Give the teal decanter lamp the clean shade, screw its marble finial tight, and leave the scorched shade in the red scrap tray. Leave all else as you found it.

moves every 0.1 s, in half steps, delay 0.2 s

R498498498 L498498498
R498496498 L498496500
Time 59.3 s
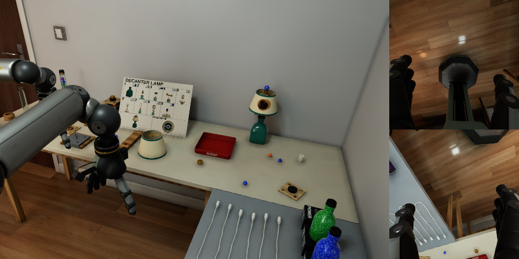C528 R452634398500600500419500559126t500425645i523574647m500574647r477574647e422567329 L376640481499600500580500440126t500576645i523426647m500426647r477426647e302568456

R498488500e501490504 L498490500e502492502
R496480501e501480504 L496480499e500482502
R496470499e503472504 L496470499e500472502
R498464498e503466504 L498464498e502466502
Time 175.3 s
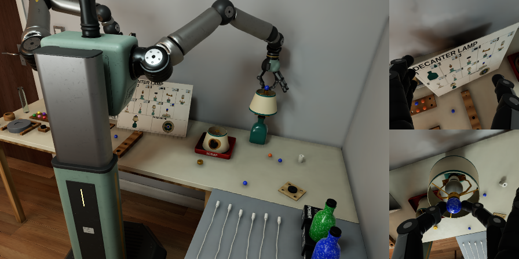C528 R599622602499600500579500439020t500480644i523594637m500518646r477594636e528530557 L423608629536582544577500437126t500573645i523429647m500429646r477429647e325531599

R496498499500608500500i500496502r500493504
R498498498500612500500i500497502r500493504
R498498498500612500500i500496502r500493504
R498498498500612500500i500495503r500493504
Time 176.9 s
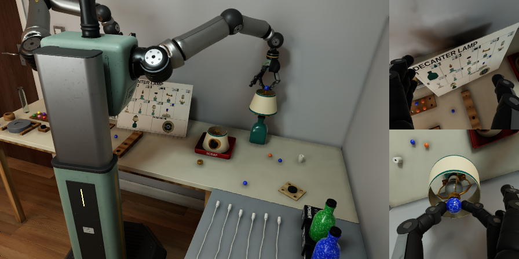C528 R599622602501600501421500562020t500480644i523579645m500518646r477578645e537539551 L423608629536582544577500437126t500573645i523429647m500429646r477429647e325531599

R498498498500458500500t500499500
R497498496500438500500t500499500m500500499
R495496497500432500500t500499500i500501499m500501500r500502499
R495496497500434500500t500496500m500503500
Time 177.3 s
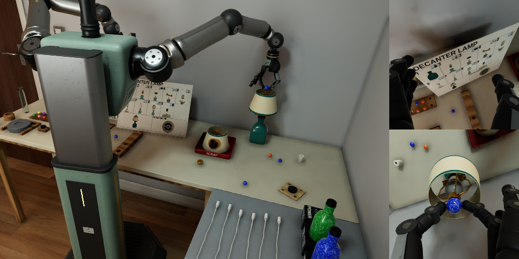C528 R599623602500600500409500542024t500478645i523581645m500520646r477578645e536538551 L423608629536582544577500437126t500573645i523429647m500429646r477429647e325531599

R497496496502434500500m500504500
R495496497502434500500t500503500i500522485m500497500r500524485
R495496497500434500500
R497496496500434498500m500496500
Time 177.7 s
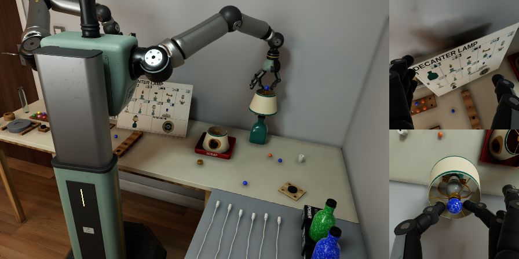C528 R599622602500600501400500494029t500476645i523585642m500523646r477583642e535535550 L423608629536582544577500437126t500573645i523429647m500429646r477429647e325531599

R498496498502436498500t500499500m500499500
R498496498502448500500t500505498i500501499m500492497r500501499
R497498496500476500500t500511496i500496503m500483493r500497503
Rt500515494i500494505m500477490r500493506
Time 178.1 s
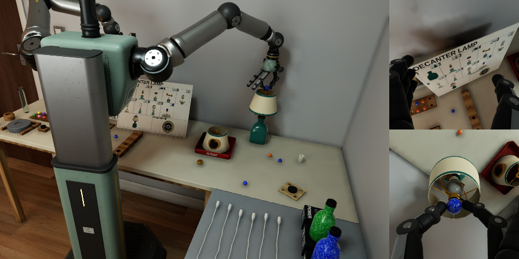C528 R599622602500600501414500449022t500479644i523602630m500519646r477602630e533532551 L423608629536582544577500437126t500573645i523429647m500429646r477429647e325531599

R498496498500500500500i500494505
Rt500514495i500494505m500478491r500494505
Ri500494505r500493505
R495496497500522500500t500523490i500493505m500466482
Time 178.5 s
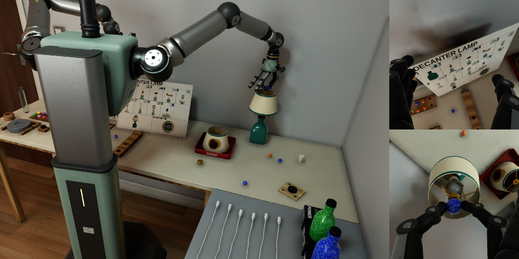C528 R599622602499600500415500448020t500480644i523596635m500518645r477596635e533532551 L423608629536582544577500437126t500573645i523429647m500429646r477429647e325531599

R495498497500562500500t500531484m500456471
R498498498500588500500i500497502r500496502
R498498498500598500500i500497502m500457472r500496503
R498498498500598500500t500529485i500496502m500457473r500495503
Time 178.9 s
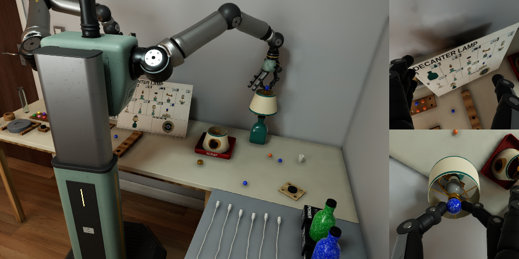C528 R599622602500600501401500485019t500481644i523589640m500517645r477589639e534534551 L423608629536582544577500437126t500573645i523429647m500429646r477429647e325531599

R497500496500598500500i500497502m500458474r500495503e512530510
R497500496500576500500t500528486i500498501m500459475r500499500
R495500497500536500500i500497501r500499500
Ri500498501r500499500
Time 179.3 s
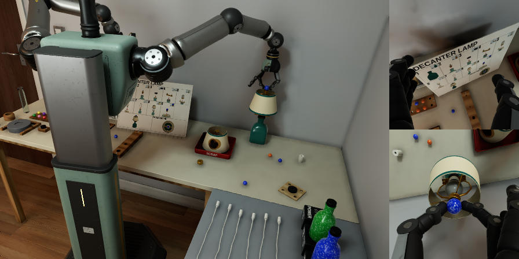C528 R599622602500600501414500550019t500481644i523586642m500518645r477584643e537538551 L423608629536582544577500437126t500573645i523429647m500429646r477429647e325531599

Rt500527486i500497501r500496502
R498500498500500500500i500496502m500460476r500496502
Rr500496502
Ri500496502
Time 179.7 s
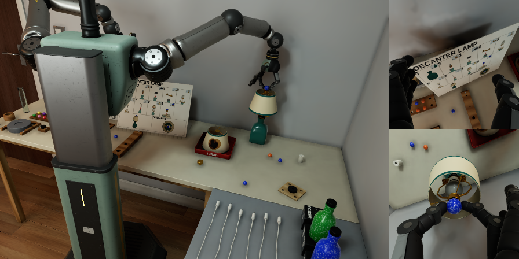C528 R598622602500600501416500554019t500481644i523582643m500518645r477582644e537539551 L423608629536582544577500437126t500573645i523429647m500429646r477429647e325531600

R497498496t500514494i500499500m500477490r500499500
Rt500499500i500502499m500499500r500502499
R498496498m500500501
Rm500501500
Rt500500499
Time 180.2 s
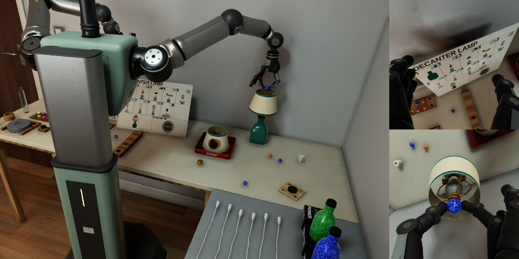C528 R598622602500600501416500554022t500479644i523581644m500519646r477581644e537539551 L423608629536582544577500437126t500573645i523429647m500429646r477429647e326531600

Rt500499500m500500499
R495486497500496500500t500495500i500502499m500504499r500501499
R495466497500492500500t500489501i500511494m500510500r500511494
R493444495500486500500t500495501i500511493m500505501r500511493
R486428488500480500500t500494501i500511492m500506501r500513491
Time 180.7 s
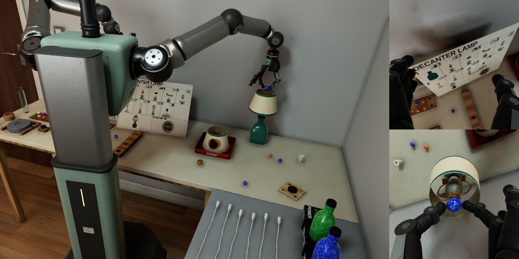C528 R599619602500600501414500552030t500475644i523585642m500523646r477584642e536537551 L423608629536582544577500437126t500573645i523429647m500429646r477429647e325531599

R469430475500476500500t500493501m500506501r500509493
R447442454500474498500t500490500i500506495m500509500r500510493
R432456437500476498500t500488500i500507495m500511500r500507495
R425462430500478500500t500487500m500512500r500505496
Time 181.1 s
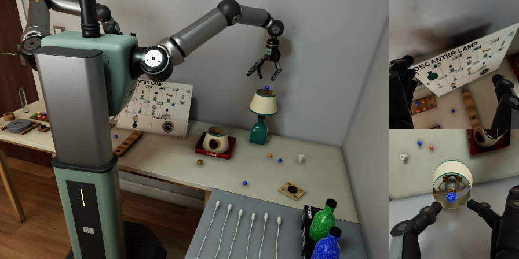C528 R592606597501600501407500536046t500467645i523591638m500531647r477598633e532525543 L423608630536582544577500437126t500573645i523429647m500429646r477429647e325531599

R425466432500478502500t500487500m500512500
R426470436498478500500t500489500i500504497m500510500
R436476446498482500500t500493500i500504497
R455482461498488500500i500504497
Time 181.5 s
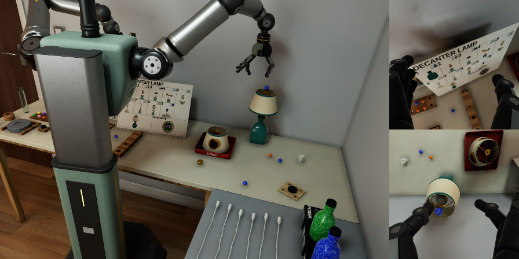C528 R576599583501600501402501520073t500454645i523597634m500545647r477602630e531515520 L423608629536582544577500437126t500573645i523429647m500429646r477429647e325531600

R473488476498492502500i500504496
R488494490i500504496
R495498497i500503497
hold
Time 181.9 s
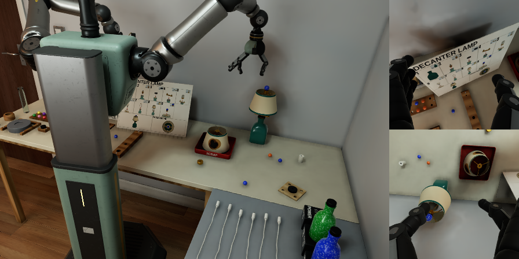C528 R570596577500600501401500513079t500451645i523601631m500548647r477601630e529513512 L423608629536582544577500437126t500573645i523429647m500429646r477429647e326531600

hold
hold
hold
hold
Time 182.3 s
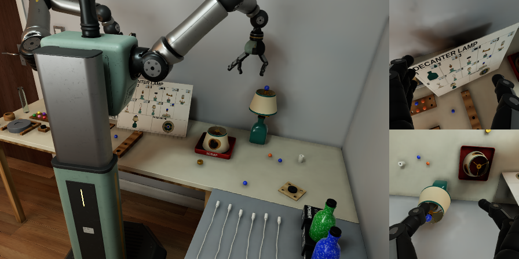C528 R570596577500600501401500513079t500451645i523602629m500548647r477601630e529513512 L423608629536582544577500437126t500573645i523429647m500429646r477429647e326531600

hold
hold
hold
hold
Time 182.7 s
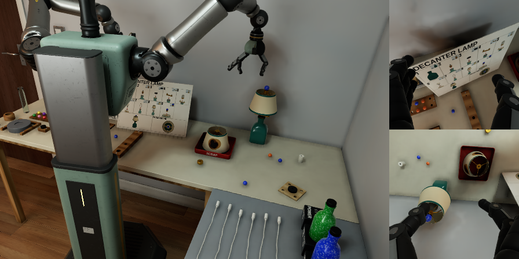C528 R570596577500600501401500513079t500451645i523602629m500548647r477601630e529513512 L423608629536582544577500437126t500573645i523429647m500429646r477429647e326531600

hold
hold
hold
hold
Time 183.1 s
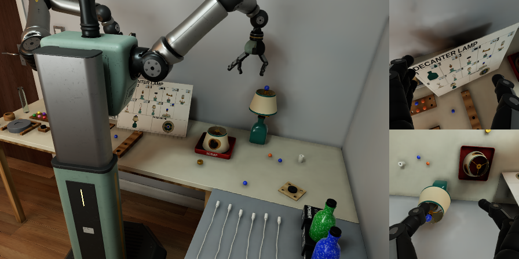C528 R570596577500600501401500513079t500451645i523602629m500548647r477601630e529513512 L423608629536582544577500437126t500573645i523429647m500429646r477429647e326531600

done
